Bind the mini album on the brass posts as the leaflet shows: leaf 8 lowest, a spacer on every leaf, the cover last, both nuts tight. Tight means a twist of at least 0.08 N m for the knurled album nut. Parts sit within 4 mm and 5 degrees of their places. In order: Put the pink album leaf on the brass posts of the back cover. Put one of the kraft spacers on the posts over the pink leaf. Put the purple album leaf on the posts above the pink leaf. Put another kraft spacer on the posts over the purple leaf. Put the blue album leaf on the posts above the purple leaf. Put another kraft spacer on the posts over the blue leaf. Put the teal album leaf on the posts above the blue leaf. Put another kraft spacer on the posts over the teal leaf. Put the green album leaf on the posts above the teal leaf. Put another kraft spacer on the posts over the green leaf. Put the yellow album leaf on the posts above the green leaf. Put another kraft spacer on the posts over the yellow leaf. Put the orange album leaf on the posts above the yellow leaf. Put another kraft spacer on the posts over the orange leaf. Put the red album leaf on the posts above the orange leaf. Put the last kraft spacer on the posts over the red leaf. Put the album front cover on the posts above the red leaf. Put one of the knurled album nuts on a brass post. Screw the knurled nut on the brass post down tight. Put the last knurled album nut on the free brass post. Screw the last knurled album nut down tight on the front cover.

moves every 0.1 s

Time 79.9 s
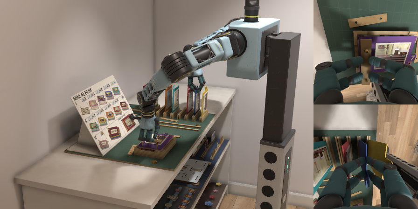C519 R550680818518598493592480465000t519494629i519506630m481506631r481494630e608599846 L486704696505598517535483592009t519513609i519488609m481488608r481513609e513603633

hold
hold
hold
R502494499502500506500 L501506500497500501500
R503489499504500512500 L501511500494500503500
R503483499505500515500 L501516500492500504500
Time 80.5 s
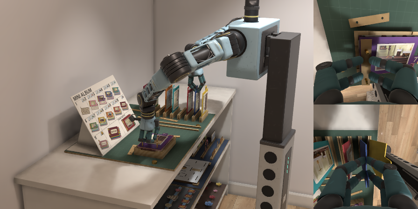C519 R550679818513599495592486464000t519494629i519505630m481505631r481494630e611598847 L486706696504599514535486592009t519513609i519488610m481488608r481513609e512604634

R503479498505500514500 L501516500491500505500
R500473494503501509500 L501515501492500504500
R496469487500502504500 L501513500493500504500i500501499m500503498r500496497
R489475471497504499500 L501509500495500503500t500499500m500501499r500499499
R484484456494505497500e465496494 Lt500501500i500499500m500499500r500501500
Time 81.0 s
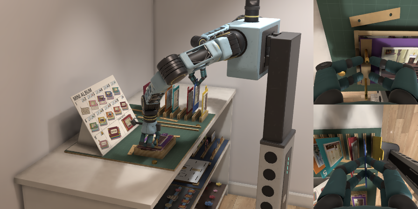C519 R549668814500600499593499462000t519494630i519505630m481505630r481494630e615595848 L486712696499600503536498593009t519513609i519488609m481488608r481513609e509607640

R479492443492507496500e454500490 Lt500504500i500496500m500497500r500504500
R476495439490509495500e452503487 Lt500506500i500495500m500495500r500505500
R475497440487512494500e455506485 Lm500496500
R475499445485514494500 L501498500r500503500
R476501453483515494500i500465472 L501487500r500503501
